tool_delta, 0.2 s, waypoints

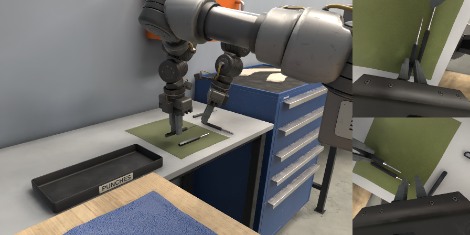R 114 357 1000, -34 94 3, 9 0 100, 19. L 11 367 908, 7 99 7, 70 0 -72, 13. Base. Camera 1267, 1 33 94, 100 -3 0

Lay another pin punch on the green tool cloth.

R489526492489500530500 L532500519500500500487 B500500500
